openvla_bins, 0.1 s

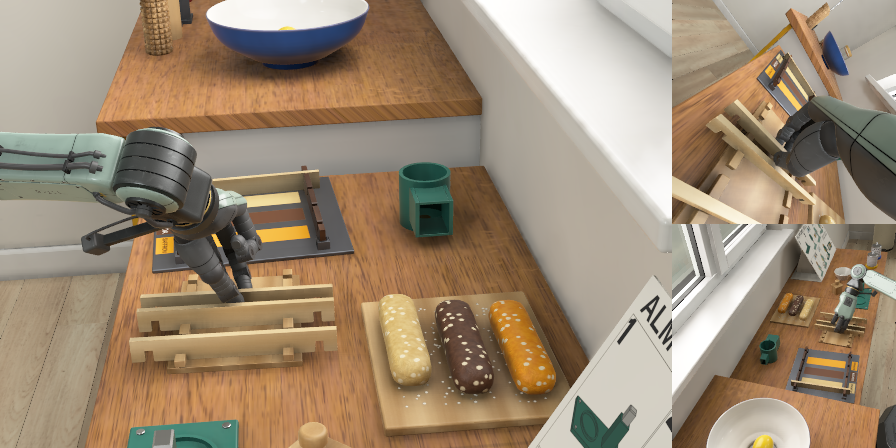R -122 81 1217, 35 81 47, -5 -49 87, 4, tips 20 45 148, 31 67 150, 8 68 149, -14 49 76. Camera 1433, -4 -90 -44

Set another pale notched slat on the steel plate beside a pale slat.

128 127 127 128 128 128 0 128 128 128 128 128 128 128 128 128 128 128 128
